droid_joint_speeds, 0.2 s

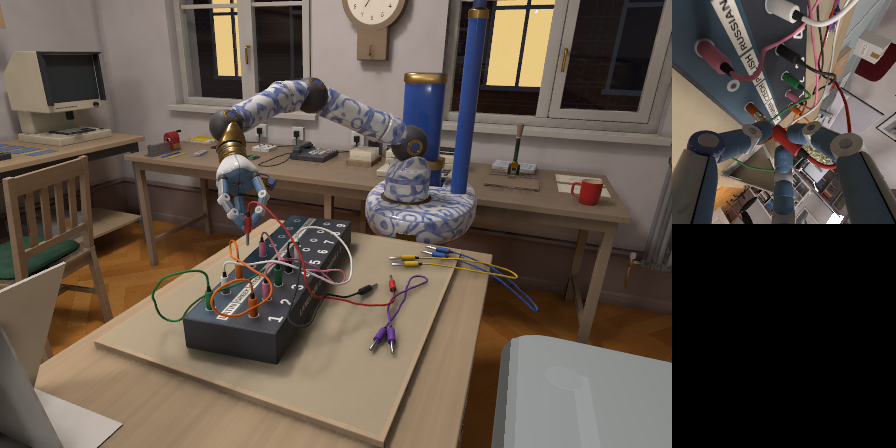R joints 62 61 60 66 1 50 -73, 698 -195 169, 61 52 -60, 46 39 80, 16, tips 0 -21 147, 12 5 146, -13 7 147. Torso joints 507. Base. Camera 1405 236 478, -88 -31 -36, -33 94 1

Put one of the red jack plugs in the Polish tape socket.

[0.08, 0.14, 0.00, 0.21, 0.00, -0.25, -0.15, 0.99, 0.000, 0.000, 0.000, 0.000, 0.000, 0.000, 0.000, 0.000, 0.000, 0.000, 0.000, 0.000, 0.00]
